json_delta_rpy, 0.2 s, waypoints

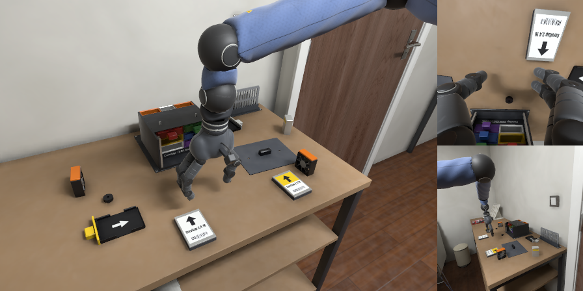R 691 -18 869, 9 2 -100, 4 100 2, 93, tips 0 -58 176, 15 57 178, -15 57 178. Base. Camera 187 274 1388, 70 -44 -56, -51 -86 4

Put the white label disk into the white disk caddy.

{"arm": {"position": {"x": -37.2, "y": 40.5, "z": 0.7}, "rotation": {"roll": 0.7, "pitch": 2.5, "yaw": -0.3}, "thumb": {"thumb_x": 0.0, "thumb_y": 0.4, "thumb_z": 0.8}, "index": {"index_x": 0.0, "index_y": 0.5, "index_z": 0.0}, "middle": {"middle_x": 0.0, "middle_y": 0.5, "middle_z": -0.3}}, "base": {"forward": 0.1, "left": 0.1, "turn_left": 0.0}}
